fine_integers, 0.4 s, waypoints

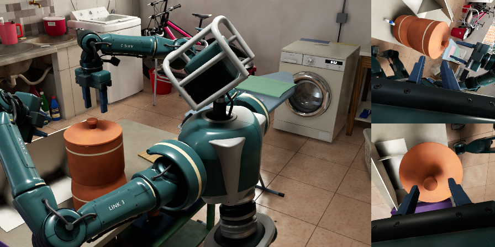R 421 101 403, 0 -1 -100, -100 0 0, 60. L 358 343 443, 30 -75 -59, 16 -57 80, 32. Base. Camera -447 901 865, 50 -76 -41, -84 -55 0
42072,10098,40317,22179,-22239,116,6004,35798,34288,44333,21886,3445,2491,3243,0,0,0

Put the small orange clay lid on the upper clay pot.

36290,2196,40617,22167,-22226,119,6004,35793,34237,44365,21909,3453,2479,3243,-2,3,0
